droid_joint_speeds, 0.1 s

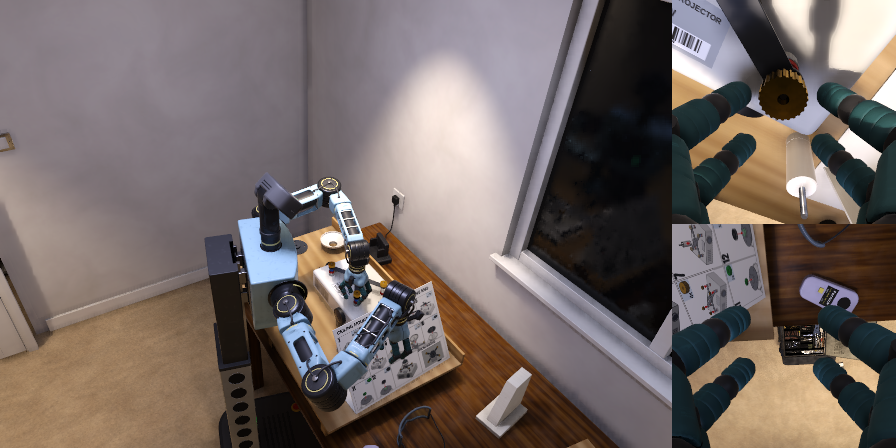R joints 111 91 -83 124 106 -113 114, 335 -370 404, 0 0 -100, 21 -98 0, 38, tips 19 -27 131, 19 28 131, -19 27 131, -19 -27 131. L joints 94 27 -100 117 -90 81 45, 355 33 234, 0 0 -100, 71 -71 0, 37, tips 19 27 131, 19 -27 131, -19 -26 131, -19 26 131. Torso joints 760. Base. Camera -115 -1277 1607, 23 77 -60, 96 -27 3

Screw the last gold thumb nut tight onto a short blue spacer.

[0.00, 0.00, 0.00, 0.00, 0.00, 0.00, 0.01, 0.65, 0.000, 0.000, 0.000, 0.000, 0.000, 0.000, 0.000, 0.000, 0.000, 0.000, 0.000, 0.000, -0.05, -0.03, 0.04, -0.17, 0.02, 0.03, 1.88, 0.67, 0.000, 0.000, 0.000, 0.000, 0.000, 0.000, 0.000, 0.000, 0.000, 0.000, 0.000, 0.000, 0.000, 0.000, 0.000, 0.00]
